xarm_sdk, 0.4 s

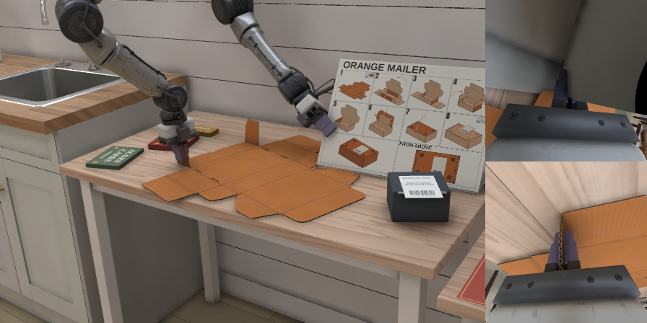R 14 -90 812, 9 1 -100, 77 63 8, 2. L 427 -87 872, 54 -65 -53, -41 -76 51, 3. Base. Camera 311 -1627 1395, -8 93 -36, 100 6 -6
right.set_servo_cartesian([14.3, -89.8, 812.1, 175.5, 2.7, 129.2])
right.set_gripper_position(22)
left.set_servo_cartesian([427.2, -86.9, 872.3, 136.2, -42.5, 4.4])
left.set_gripper_position(28)
base.move(0.0, 0.0, 0.0)

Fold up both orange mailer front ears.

right.set_servo_cartesian([-15.3, -96.1, 809.2, 179.8, 0.2, 130.1])
right.set_gripper_position(4)
left.set_servo_cartesian([444.2, -82.2, 871.6, 138.0, -41.6, 5.7])
left.set_gripper_position(0)
base.move(0.0, -0.1, 0.0)
